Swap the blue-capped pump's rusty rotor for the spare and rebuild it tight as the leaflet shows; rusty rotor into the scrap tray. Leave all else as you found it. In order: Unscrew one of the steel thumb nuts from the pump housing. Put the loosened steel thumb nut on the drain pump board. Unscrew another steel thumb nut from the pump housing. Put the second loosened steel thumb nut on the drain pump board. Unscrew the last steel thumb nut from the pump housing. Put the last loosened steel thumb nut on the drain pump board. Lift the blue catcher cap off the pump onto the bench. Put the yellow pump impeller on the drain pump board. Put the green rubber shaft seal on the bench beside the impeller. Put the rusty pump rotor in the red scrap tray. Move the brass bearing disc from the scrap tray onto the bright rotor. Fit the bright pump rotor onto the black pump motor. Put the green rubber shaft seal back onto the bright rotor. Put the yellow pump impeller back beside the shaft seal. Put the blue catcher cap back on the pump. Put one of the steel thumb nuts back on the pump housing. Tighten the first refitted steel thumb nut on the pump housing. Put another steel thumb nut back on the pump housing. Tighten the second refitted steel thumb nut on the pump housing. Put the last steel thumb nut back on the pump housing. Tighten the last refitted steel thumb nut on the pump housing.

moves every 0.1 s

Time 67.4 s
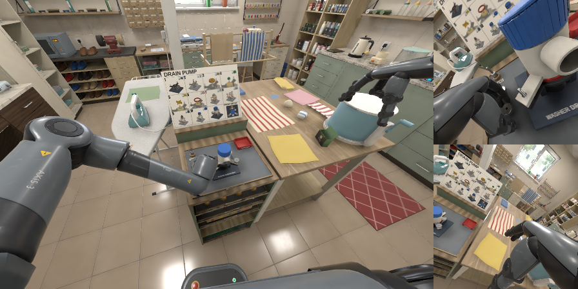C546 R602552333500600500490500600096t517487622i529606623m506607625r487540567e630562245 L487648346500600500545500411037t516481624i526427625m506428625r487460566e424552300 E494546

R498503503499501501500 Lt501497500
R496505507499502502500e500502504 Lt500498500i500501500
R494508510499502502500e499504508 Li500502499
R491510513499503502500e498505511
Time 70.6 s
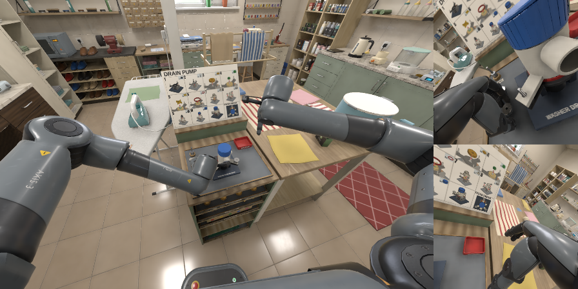C546 R552596374500600500532500595096t517487622i529606623m506607625r487540567e613552289 L487648346500600500545500411033t517478623i526428624m506428625r487460566e424552300 E494546

R497503497500501500500t500502501i500498501m500498500 L500489500t500503501i500497501m500497500
R492508492500503500500t500507502i499493501m500492500 L499478500500501500500t500510501i501492501m500490500
R484516483500506500500t500511502i499489501m500488500 L494474497500507500500t500510500i501490501m500490500
R476523474500509500500t500510501i499488500m500488500 L488474494500514500500e475477488
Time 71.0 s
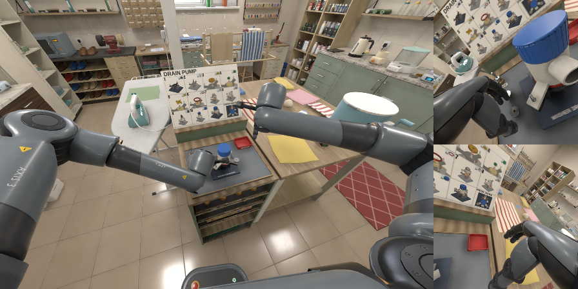C546 R547601369500600500538500593085t517495624i528597625m506598625r487540567e612554290 L485639345500600500538500408051t517487624i527420625m506419625r487460566e420548299 E494546

R471528469500511500500t500512500i499489500m500488500 L480471491500523500500e463468479
R471530469500512500500t500510500i499488500m500488500 L474469487500530500500e454467468
R472529470500511499500t500510500i499487500m500488500 L471468485500533500500e453468459
R473527472499510499500t500512500i499488500m500488500 L471468485499534500500
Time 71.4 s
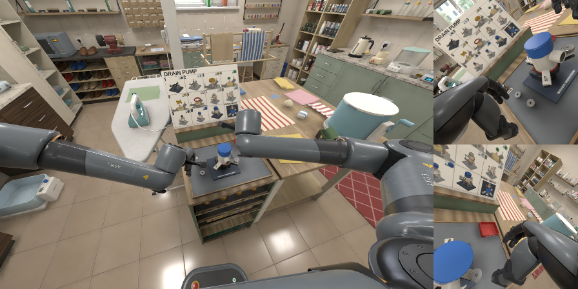C546 R535614356500600500553500585058t517507624i527582625m506583625r487540567e606563295 L474626340499600501495501400054t517488624i527418625m506418625r487460566e402534286 E494546

R481519480499507500500t500511500i499489500m500488500 L472468486499533500500
R490512488500504500500t500510500i500495500m500495500 L474470487499532500500
R496505495500502500500t500507500i500496500m500495500 L482477490500524499500
Rt500510498i499493499m500494498r500500499 L489485494500514499500
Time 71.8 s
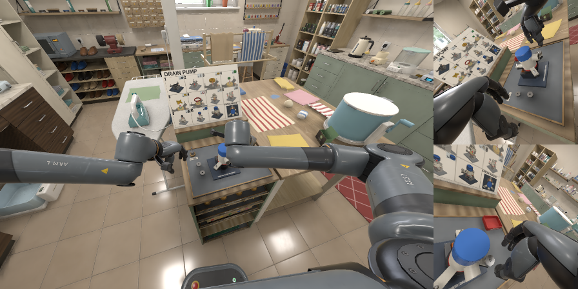C546 R531618351500600500558500582039t517519624i526574625m506575625r487540567e602569298 L465614335500600501456501410054t517488624i527418625m506418625r487460566e389524267 E494546

Rt500500499i500499500m500498500 L495494498499506500500
Rt500505499i500497499m500497499
Rt500498501i500503500m500502501 L499500501
Rr500500501 L499500500500500500500
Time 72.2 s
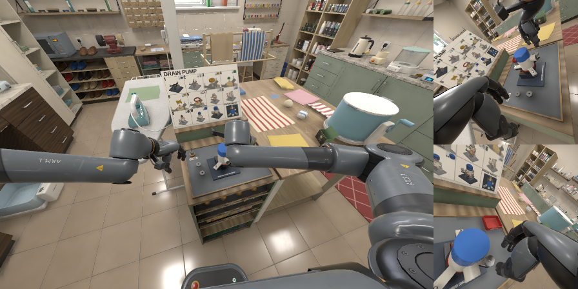C546 R531618351500600500558500582033t517522623i526571624m506572624r487540566e601569298 L464613334500600500453500412054t517488624i527418625m506418625r487460566e388523264 E494546

hold
hold
hold
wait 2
L501500499
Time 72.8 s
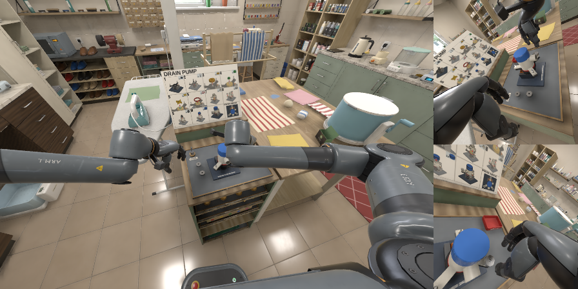C546 R531618351500600500558500582036t517521624i526573624m506573624r487540567e601569298 L464613334500600500453500412054t517488624i527418625m506418625r487460566e388523264 E494546

hold
hold
hold
R498505500
R494510500t500503500i500499500m500497500
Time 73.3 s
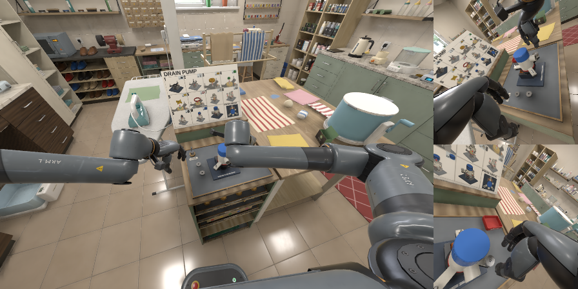C546 R531619351500600500558500582036t517521624i526573624m506573624r487540567e601569298 L464613334500600500453500412054t517488624i527418625m506418625r487460566e388523264 E494546

R491516500t500504499i500500501m500499499r500500499
R491520500t501512498i500495500m500495499r500500498e493507503
R494518500t500501500i500500501m500500501r500500499
R498514500t500508498i500496499m500495499r500500499 L500500500
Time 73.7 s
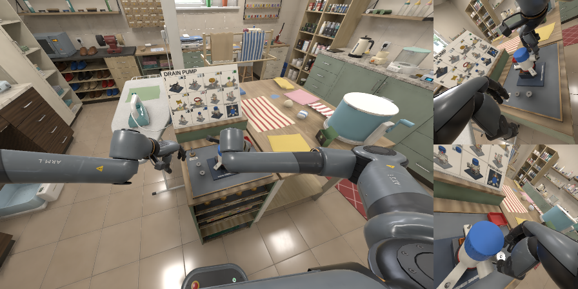C546 R527627351500600500558500582025t518529623i526570625m506570624r487540566e598572299 L464613334500600500453500412054t517488624i527418625m506418625r487460566e388523264 E494546

R500510499t499495501i500499500m500500501r500500501
R500506499i500499500 L500500500
R500503500
Rm500501500
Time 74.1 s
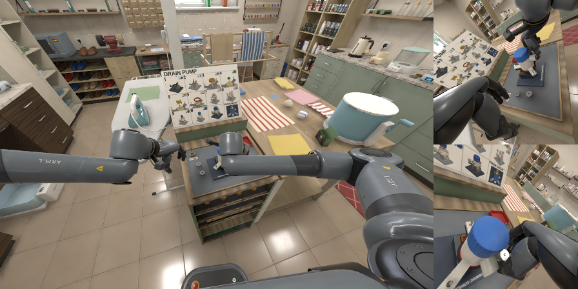C546 R527630351500600500558500582028t517525623i526570625m506569625r487540566e598574299 L464614334500600500453500412054t517488624i527418625m506418625r487460566e388523264 E494546

hold
Rt500503500i500496500m500496500
Rt500505500i499494500m500495500
Rt500505500m500495500
